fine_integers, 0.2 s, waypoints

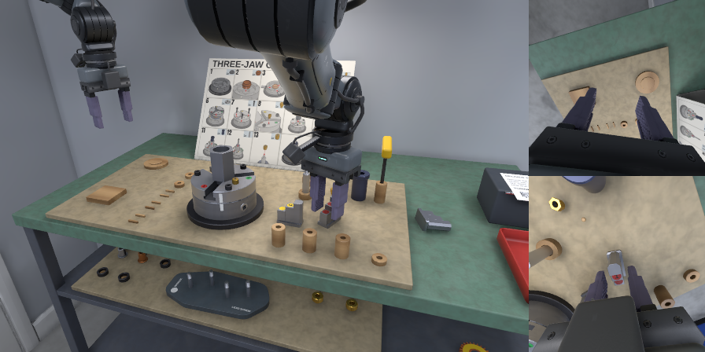R 262 -203 48, 0 0 -100, -41 -91 0, 34. L 331 330 160, 0 0 -100, 91 -40 0, 62. Base. Camera -302 -285 382, 85 31 -43, 33 -94 -2
26186,-20324,4779,-30689,6601,39,3447,33057,33041,15961,26319,17150,26,6181,0,0,0

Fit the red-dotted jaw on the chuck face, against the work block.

26168,-20421,4644,-30691,6604,30,3448,33059,33034,15961,26317,17150,20,6181,-5,6,0
